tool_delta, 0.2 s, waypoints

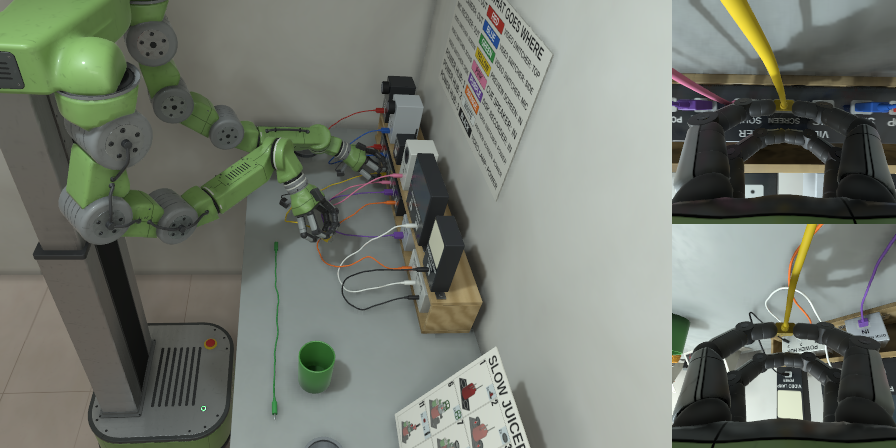R 64 947 979, 56 76 -31, 49 0 87, 14, tips 20 -14 130, 18 17 131, -18 5 131, -18 -5 131. L 249 1019 1381, 89 45 8, -8 -1 100, 14, tips 18 15 130, 18 -16 130, -18 -4 130, -18 7 130. Base. Camera 1070, 6 68 73, 100 -9 0

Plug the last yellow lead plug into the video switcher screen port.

R500500500500500500486t499517489i496474482m500474479r500525480 L495500502500498500486t500483490i502526483m500524480r500476481 B500500500
